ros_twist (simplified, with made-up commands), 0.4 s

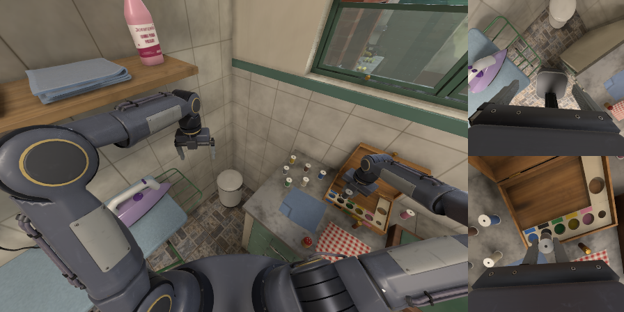R 405 -547 101, 7 -13 -99, -86 -50 1, 28. L 481 122 294, 0 0 -100, 0 -100 0, 110. Base. Camera 53 -5 741, 69 -2 -73, -4 -100 0

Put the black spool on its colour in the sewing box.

right_twist: {linear: {x: 0.002, y: -0.007, z: -0.035}, angular: {x: 0.00, y: 0.00, z: 0.00}}
right_gripper: {position: 0.000}
left_twist: {linear: {x: 0.000, y: 0.000, z: 0.000}, angular: {x: 0.00, y: 0.00, z: 0.00}}
left_gripper: {position: 0.110}
cmd_vel: {linear: {x: 0.000, y: 0.000}, angular: {z: 0.000}}
